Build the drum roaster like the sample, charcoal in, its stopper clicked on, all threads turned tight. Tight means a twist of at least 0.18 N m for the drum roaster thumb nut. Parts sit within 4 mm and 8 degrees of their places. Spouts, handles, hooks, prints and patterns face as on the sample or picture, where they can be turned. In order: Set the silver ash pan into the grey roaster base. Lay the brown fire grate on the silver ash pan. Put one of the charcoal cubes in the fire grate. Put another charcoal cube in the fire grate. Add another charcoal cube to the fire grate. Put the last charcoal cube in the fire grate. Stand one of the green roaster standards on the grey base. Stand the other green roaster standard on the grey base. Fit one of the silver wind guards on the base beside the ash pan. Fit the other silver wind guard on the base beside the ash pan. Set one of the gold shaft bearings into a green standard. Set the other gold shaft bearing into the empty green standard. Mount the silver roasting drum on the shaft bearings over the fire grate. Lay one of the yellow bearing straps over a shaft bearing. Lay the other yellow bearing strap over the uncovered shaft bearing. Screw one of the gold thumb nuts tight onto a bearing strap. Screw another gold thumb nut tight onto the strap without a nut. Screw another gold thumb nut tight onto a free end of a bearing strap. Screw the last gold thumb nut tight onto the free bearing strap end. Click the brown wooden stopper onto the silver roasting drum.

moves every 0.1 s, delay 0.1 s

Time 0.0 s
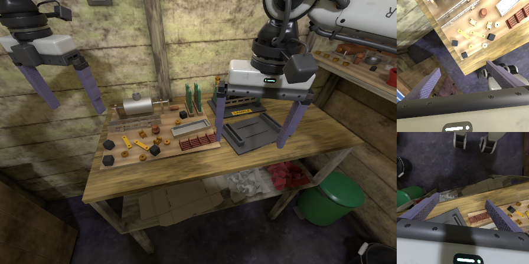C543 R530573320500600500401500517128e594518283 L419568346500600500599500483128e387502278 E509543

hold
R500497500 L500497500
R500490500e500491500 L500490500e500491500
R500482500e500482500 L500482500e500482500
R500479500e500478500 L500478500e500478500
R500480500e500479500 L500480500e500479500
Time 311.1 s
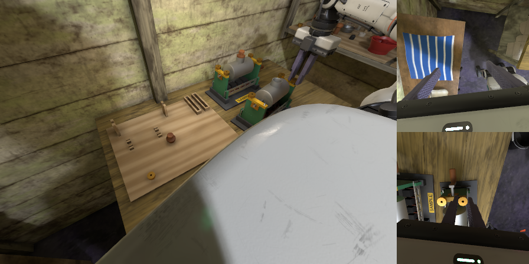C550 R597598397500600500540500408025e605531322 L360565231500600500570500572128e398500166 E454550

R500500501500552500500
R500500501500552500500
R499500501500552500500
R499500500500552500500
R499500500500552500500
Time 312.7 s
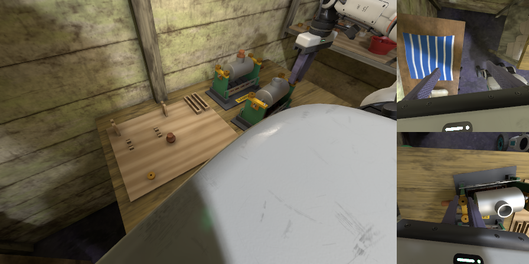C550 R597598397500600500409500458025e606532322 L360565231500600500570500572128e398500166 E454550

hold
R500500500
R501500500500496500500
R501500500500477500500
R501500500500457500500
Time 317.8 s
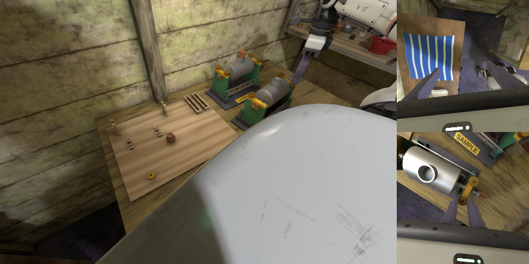C550 R598598397500600499559500581025e605532322 L360565231500600500570500572128e398500166 E454550

R499500501501554500500
R499499501500554500500
R499499501500554500500e500504501
R499499501501554500500
R499499501501554500500
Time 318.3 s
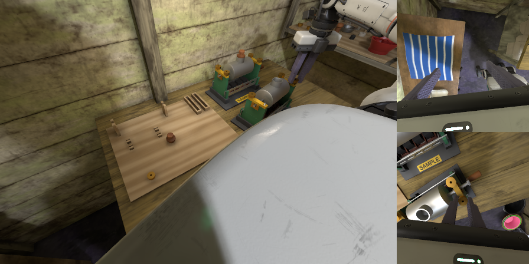C550 R597598397500600500600500492025e606532322 L360565231500600500570500572128e398500166 E454550

R499499501500554500500
R500499501500554500500
R500499501500554500500
R500499501500554500500
R500499500500554499500
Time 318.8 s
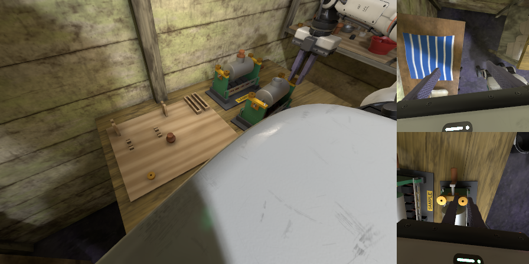C550 R597598397500600500546500411025e606532322 L360565231500600500570500572128e398500166 E454550

R499499500500554499500
R500499500500554500500e500502501
R500499500500554500500
R500499500500554500500
R500499500500554500500
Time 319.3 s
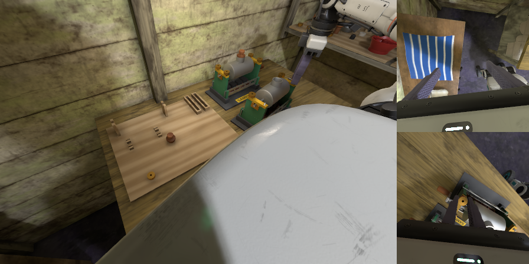C550 R597598397500600500448500414025e606532322 L360565231500600500570500572128e398500166 E454550

R500499500500551500500
R499499500500532500500
hold
hold
hold
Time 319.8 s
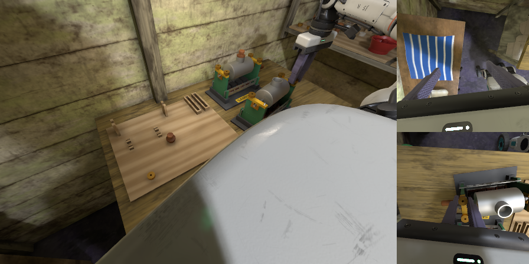C550 R597598397500600500409500458025e605531322 L360565231500600500570500572128e398500166 E454550

R500499500500500501510
R500499500500500501509
hold
R499499500500500500500
hold
hold
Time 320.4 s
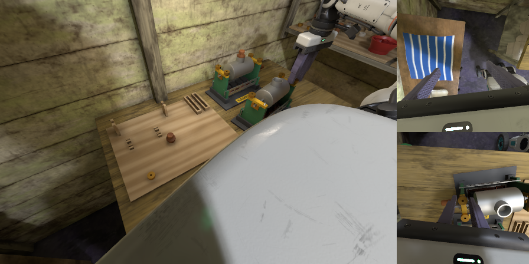C550 R597598397500600500409500458033e606531322 L360565231500600500570500572128e398500166 E454550

R501500499500488500500
R501500499500466500500
R500500500500451500500e500504501
R500500501500446500500
R500500501500445500500
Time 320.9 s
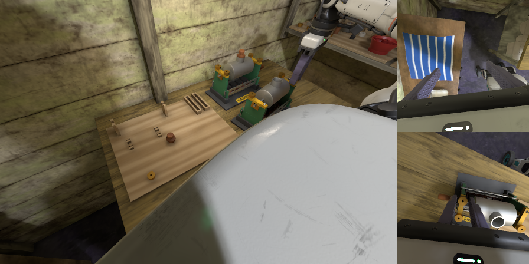C550 R597598397500600500436500423034e606532322 L360565231500600500570500572128e398500166 E454550

R500500499500446500500
R499500500500446500500
R500500500500445500500
R500500500500445500500
R500500500501446500500
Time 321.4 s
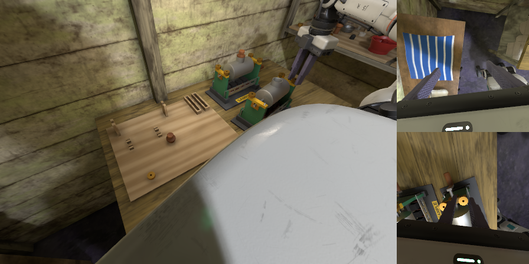C550 R597598397500600500533500405034e605532323 L360565231500600500570500572128e398500166 E454550

R500500500501446500500e502504499
R501500500500445500500
R500500501500445500500
R500501500500446500500
R499500500500446500500
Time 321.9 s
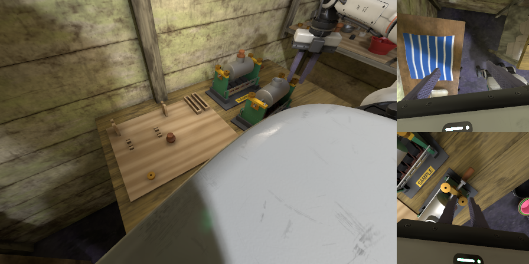C550 R597598397500600500598500479034e606533322 L360565231500600500570500572128e398500166 E454550

R500499500500445500500
R500500500500445500500
R500500500500446500500
R500500500500446500500
R500500500500446500500
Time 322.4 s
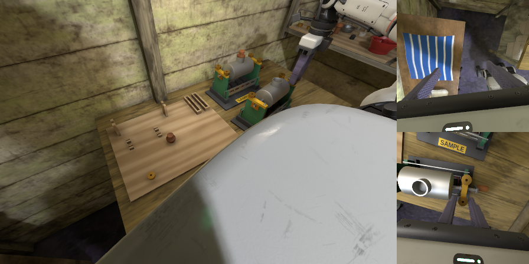C550 R597598397500600500568500573034e606532322 L360565231500600500570500572128e398500166 E454550

R500500500500445500500e500502501
R500500500500445501500
R500500500500446500500
R500500500500446500500
R500500499500445500500
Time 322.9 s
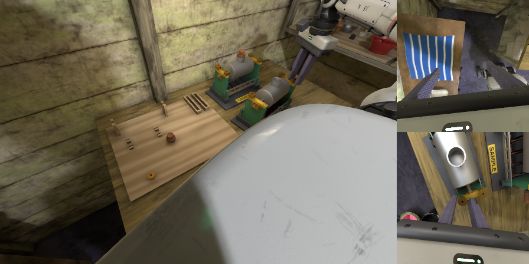C550 R597597397500600500473500596034e606532322 L360565231500600500570500572128e398500166 E454550

R500500500500445500500
R500500500500446500500e500504501
R500500500500446500500
R500500500500458500500
R501500500500479499500
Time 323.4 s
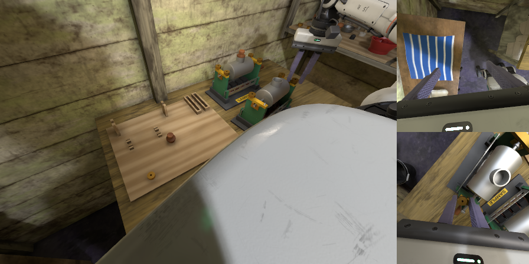C550 R597598397499600500404499526034e606533322 L360565231500600500570500572128e398500166 E454550

R500500500
hold
R500500500500501500487
hold
hold
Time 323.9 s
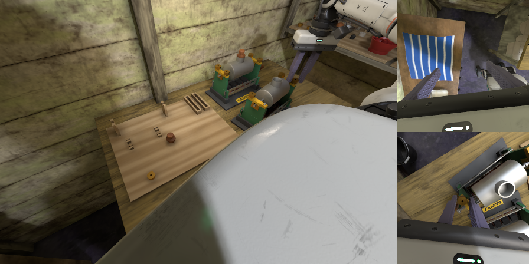C550 R597598397500600500400500508034e606533322 L360565231500600500570500572128e398500166 E454550

hold
hold
hold
R499500500500512500500
R500500500500534500500
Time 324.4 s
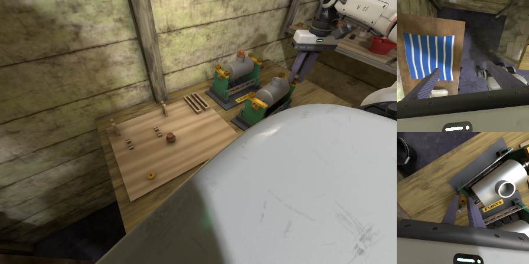C550 R597598397500600500400500509025e606533322 L360565231500600500570500572128e398500166 E454550

R500500500500549500500
R500500500500554500500
R499500500500554500500
R499500500500554500500
R499500500500555500500e500503501
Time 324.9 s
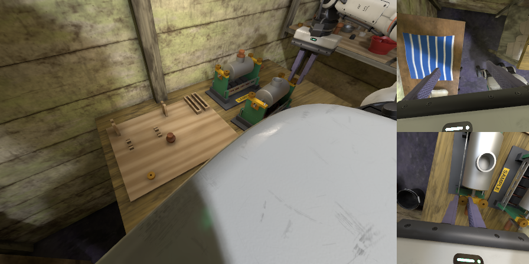C550 R597598397500600500440500580025e606532322 L360565231500600500570500572128e398500166 E454550

R499500501500555500500
R499500501500554501500
R499500501500554501500
R499500501500555500500
R499500501500555500500
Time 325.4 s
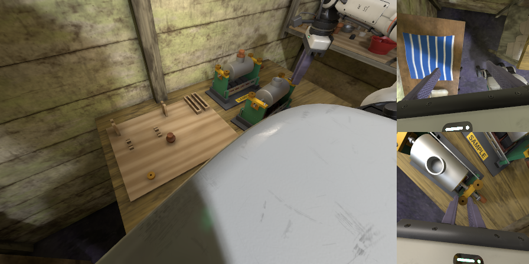C550 R598598397500600500538500593025e606532322 L360565231500600500570500572128e398500166 E454550

R499500501500554500500
R499500501500554500500e500502500
R499500501500555500500
R499500501501555500500
R499500501501554500500
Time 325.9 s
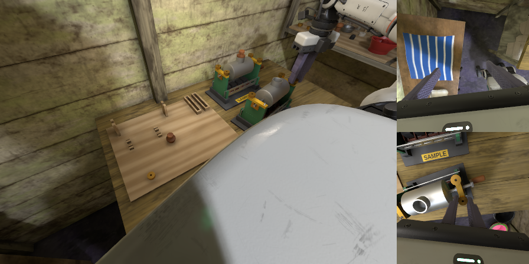C550 R598598397500600499599500515025e605532322 L360565231500600500570500572128e398500166 E454550

R499500501500554500500
R499500501500555500500
R499500501500555500500e500502500
R500500501500554500500
R500500501500554500500
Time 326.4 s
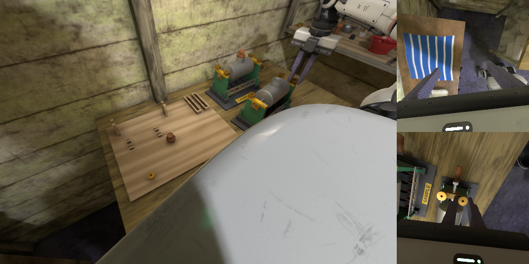C550 R597598397500600500564500423025e606532322 L360565231500600500570500572128e398500166 E454550

R500500501500555500500
R500499501500555500500
R500499500500555500500e501502499
R500499500500554500500
R500499500500554500500
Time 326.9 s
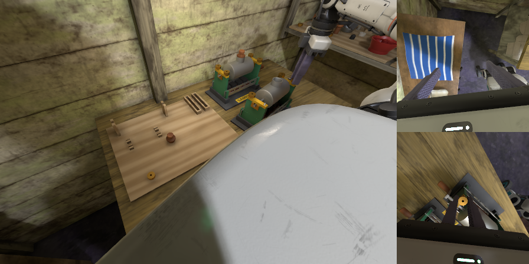C550 R597598397500600500467500406025e606532322 L360565231500600500570500572128e398500166 E454550

R499499500500555500500
R499499500500543500500
R500499500499520500500
R500499500499505500500
hold
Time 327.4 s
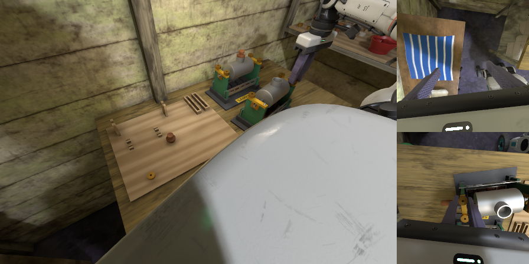C550 R597598397500600500410500457025e605531322 L360565231500600500570500572128e398500166 E454550

hold
R499499500500500500510
R499499500500500500509
hold
hold
R501501500500487500500
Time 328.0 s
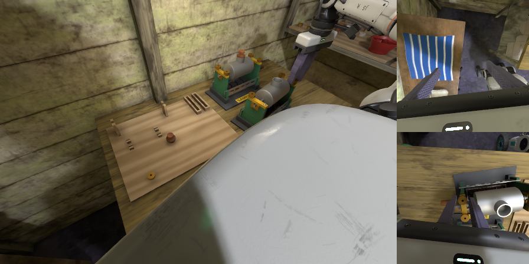C550 R597598397500600500409500458035e605532322 L360565231500600500570500572128e398500166 E454550

R501501500500466500500
R500500499500451500500
R500500500500446500500
R500500500500445500500e500503501
R500500500500446500500
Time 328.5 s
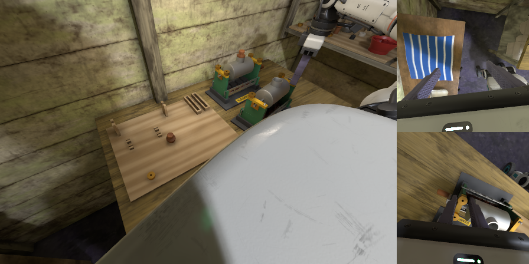C550 R597598397500600500453500412034e605531322 L360565231500600500570500572128e398500166 E454550

R500500500500446500500
R500500500500445500500
R500500500500445500500
R500500500500446500500
R500500500500446501500
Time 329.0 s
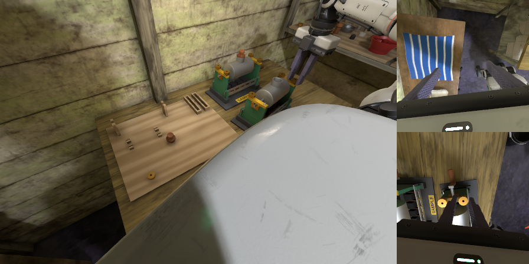C550 R597598397500600500552500414034e605532322 L360565231500600500570500572128e398500166 E454550

R500500500500445501500e501503499
R501500500501445500500
R500500500500445500500
R500500500500446500500
R499500501500446500500
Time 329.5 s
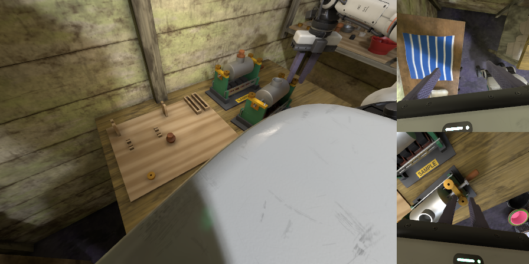C550 R597598397500600500600500500034e606532322 L360565231500600500570500572128e398500166 E454550

R500500500500446500500
R500500500500445500500
R500500500500445500500e500503501
R500500500500446500500
R500500500500446500500
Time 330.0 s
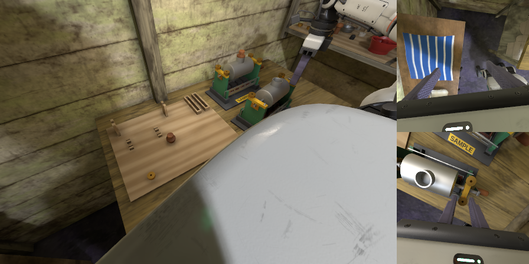C550 R597598397500600500551500586034e606532322 L360565231500600500570500572128e398500166 E454550

R500499500500445500500
R500500500500445500500
R500500499500446500500
R500500500500446500500
R500500500500445500500e500504502
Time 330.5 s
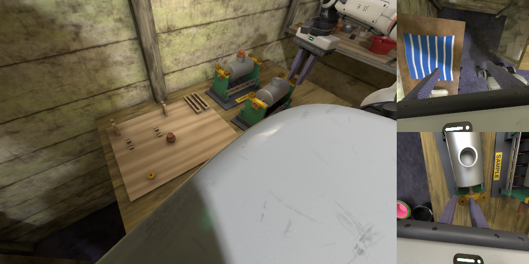C550 R597598397500600500453500588034e606532322 L360565231500600500570500572128e398500166 E454550

R500500500500445500500
R500500500500446500500
R501500500500458500500
R500500500500479500500
hold
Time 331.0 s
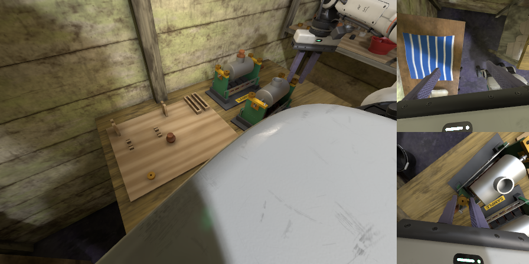C550 R597598397500600500401499513034e606533322 L360565231500600500570500572128e398500166 E454550

hold
R500500500500501500487
hold
hold
hold
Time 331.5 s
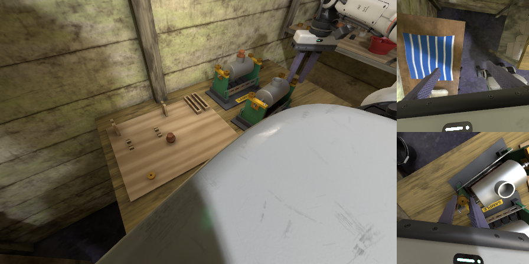C550 R597598397500600500400500508034e606533322 L360565231500600500570500572128e398500166 E454550

hold
hold
R500500500500512500500
R500500500500534500500
R500500500499549500500
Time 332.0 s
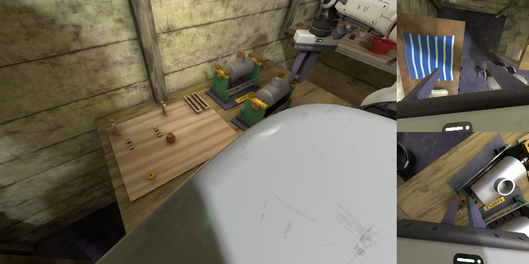C550 R597598397500600500402500522025e606533322 L360565231500600500570500572128e398500166 E454550

R499500500499554500500
R499500500500555500500
R499500500500554500500e501502499
R499500501500554500500
R499500501500555500500
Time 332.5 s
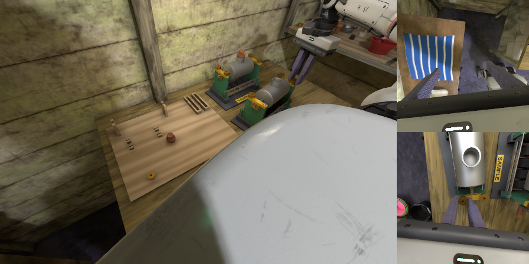C550 R597598397500600500467500594025e606532322 L360565231500600500570500572128e398500166 E454550

R499500501500555500500
R499500501500554500500
R499500501500554500500
R499500501500555500500
R499500501500555500500e500503500
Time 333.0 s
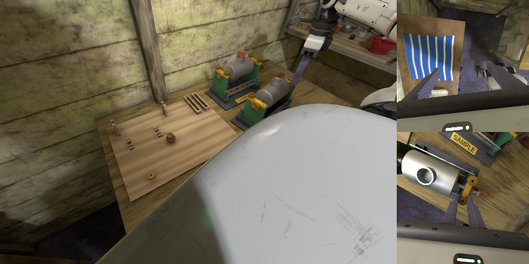C550 R597598397500600500564500577025e606532322 L360565231500600500570500572128e398500166 E454550

R499500501500555500500
R499500501500555500500
R499500501501554500500
R499500501501554500500
R499500501500555500500
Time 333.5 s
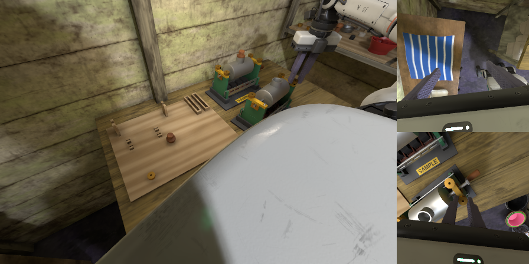C550 R597598397500600500599500485025e606532322 L360565231500600500570500572128e398500166 E454550

R500499501500555500500
R500499501500554500500e500502500
R500499501500555500500
R500499501500555499500
R499499500500555499500
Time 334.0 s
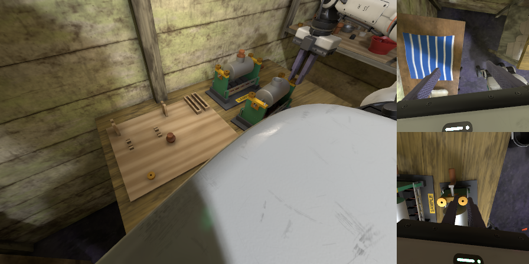C550 R597598397500600500537500407025e605532322 L360565231500600500570500572128e398500166 E454550

R500499500500554500500
R500499500500554500500
R500499500500555500500e500502501
R500499500500555500500
R500499500500555500500
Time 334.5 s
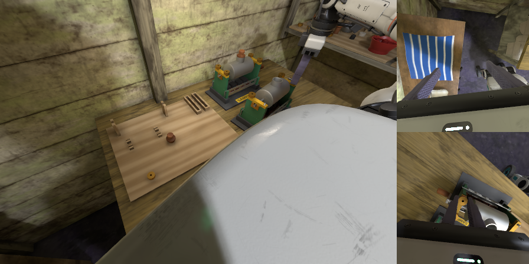C550 R597598397500600500440500420025e606531322 L360565231500600500570500572128e398500166 E454550

R500499500500542500500
R500499500500520500500
hold
R499499500500501500500
hold
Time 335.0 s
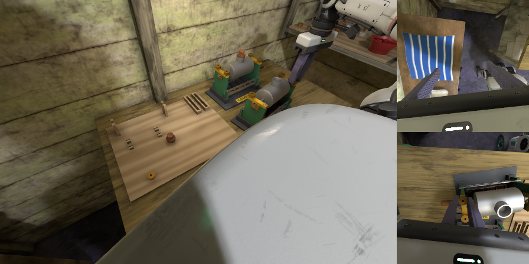C550 R597598397500600500409500458025e605531322 L360565231500600500570500572128e398500166 E454550

hold
R500499500500500500510
R500499500500500500509
hold
hold
R500501500500487500500
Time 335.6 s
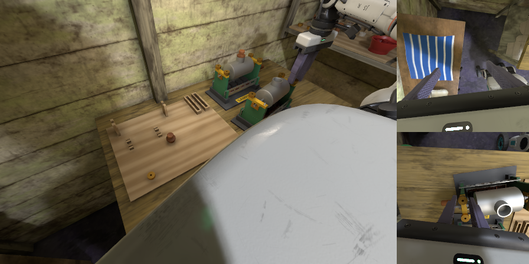C550 R597597397500600500409500458033e606531322 L360565231500600500570500572128e398500166 E454550

R500500500500465500500
R500500500500451500500
R500500500500447500500
R500500500500445500500e500503501
R500500500500445500500
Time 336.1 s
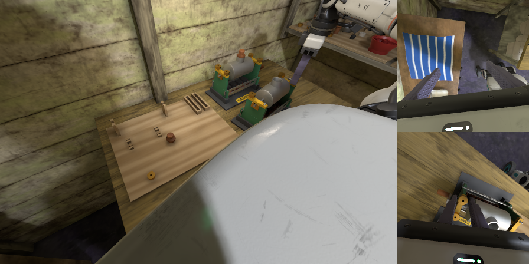C550 R597598397500600500452500412034e605531322 L360565231500600500570500572128e398500166 E454550

R500500500500446500500
R500500500500446500500
R500500500500445500500
R500500500500445500500
R500500500500445500500e501504499
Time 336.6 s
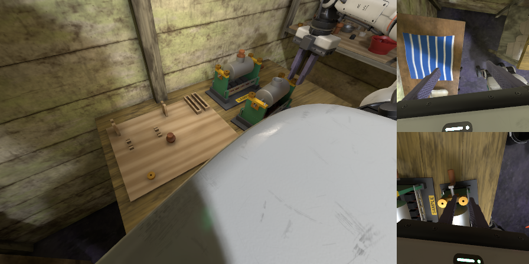C550 R597597397500600500551500414034e605532322 L360565231500600500570500572128e398500166 E454550

R500500500500446500500
R499500500500446500500
R500500500500445500500
R500500500500445501500
R501500500500446501500
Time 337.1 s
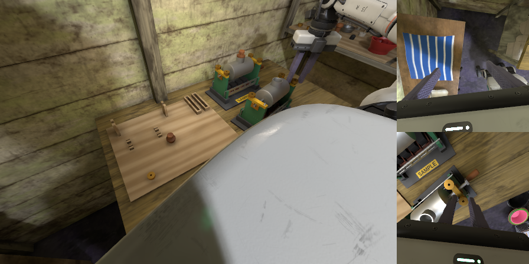C550 R597598397500600500600500500034e605533322 L360565231500600500570500572128e398500166 E454550

R500500500500446500500
R500500500500445500500
R500500500500445500500
R500500500500446500500e501503498
R500500500500446500500
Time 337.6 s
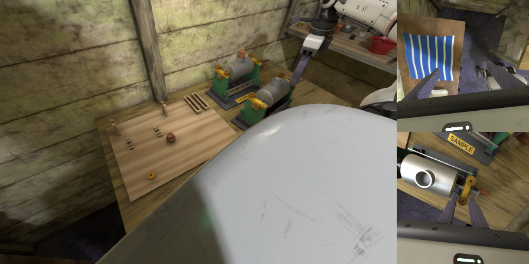C550 R597598397500600500552500586034e605532322 L360565231500600500570500572128e398500166 E454550

R500500500500445500500
R500500500500445500500
R500500500500446500500
R500500500500446500500
R500500500500445500500
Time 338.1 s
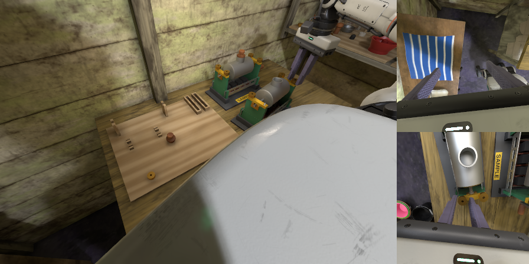C550 R597598397500600500454500589034e606532322 L360565231500600500570500572128e398500166 E454550

R500500500500445500500
R500500500500446500500e500504502
R500500500500458500500
R500500500500480500500
hold
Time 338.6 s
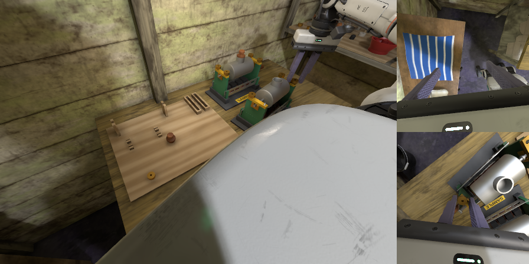C550 R597598397500600500401500513034e606533322 L360565231500600500570500572128e398500166 E454550

hold
R500500500500500500480
hold
hold
hold
hold
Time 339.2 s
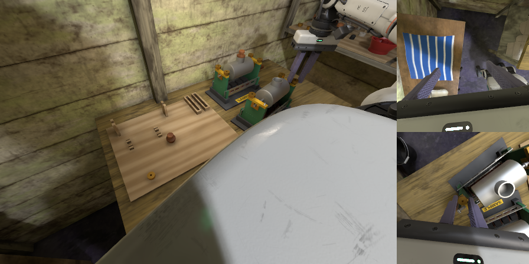C550 R597598397500600500400500509024e606533322 L360565231500600500570500572128e398500166 E454550

hold
R499500500500512500500
R499500500500533500500
R500500500500548500500
R500500500499553500500
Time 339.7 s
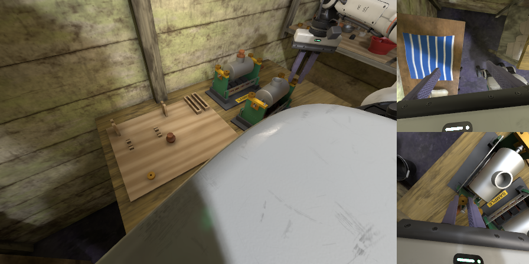C550 R597598397500600500408500540024e606533322 L360565231500600500570500572128e398500166 E454550

R499500500499554500500
R499500500500554500500
R499500500500553500500
R499500500500553500500e500502501
R499500501500554500500
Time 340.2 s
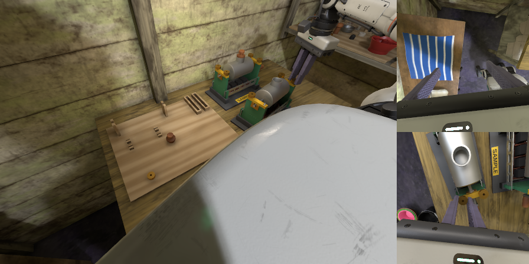C550 R597598397500600500485500599024e606532322 L360565231500600500570500572128e398500166 E454550

R499500501500554500500
R499500501500553500500
R499500501500553500500
R499500501500554500500
R499500501500554500500e500503500
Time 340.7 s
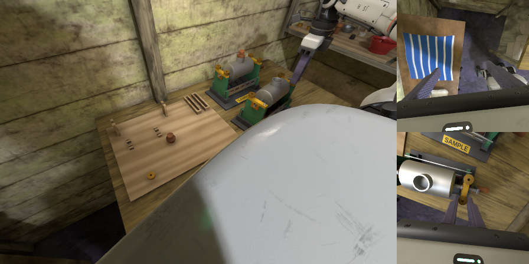C550 R597598397500600500576500565024e606532322 L360565231500600500570500572128e398500166 E454550

R499500501500554500500
R499500501500553500500
R499500501500553500500
R499500501500554500500
R499500501500554500500
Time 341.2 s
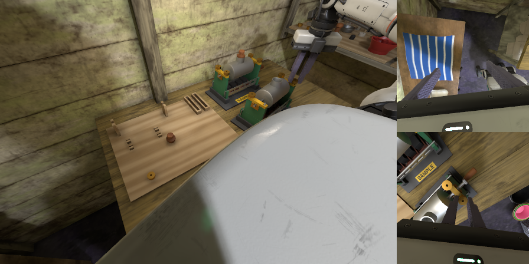C550 R597598397500600500595500470024e605532322 L360565231500600500570500572128e398500166 E454550

R499500501500553500500
R499500501500553500500
R500500500500554500500e501503499
R500500500500554500500
R500500501500554500500
